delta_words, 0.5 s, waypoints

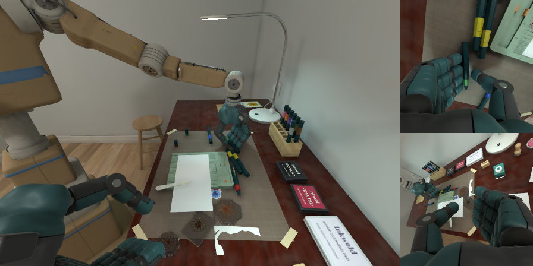R -109 280 165, 72 56 40, 1 57 -82, 36, tips 0 -33 180, 43 29 184, 14 29 184, -14 29 184, -43 29 184. L 128 458 682, 0 100 0, -95 0 -32, 21, tips 0 25 180, 43 -21 183, 14 -21 183, -14 -21 183, -43 -21 183. Camera 485, -1 52 85, 100 2 0

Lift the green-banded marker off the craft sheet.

R right 1 tipaway 0 close 1t500500500i500500500m500500500r500500500l500500500 L left 1 down 11 away 1 tipaway 0 close 21t500497500i500509500m500509500r500509500l500509500
